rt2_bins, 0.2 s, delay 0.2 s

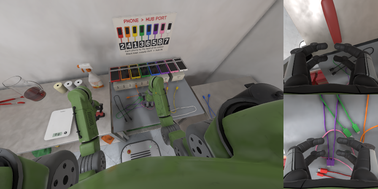R 441 -125 33, -1 21 -98, 100 0 -1, 28, tips 18 -22 130, 18 22 131, -18 21 130, -18 -22 130. L 391 239 103, 2 7 -100, 94 -34 0, 14, tips 18 15 130, 18 -15 130, -18 -15 130, -18 15 130. Base. Camera 100 -14 735, 52 -11 -85, -20 -98 0

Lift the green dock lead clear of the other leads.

0 128 128 128 128 128 128 199 128 128 128 128 128 128 128 128 128 128 128 128 127 109 120 132 126 124 224 128 128 128 128 128 128 128 128 128 128 128 128 128 128 128
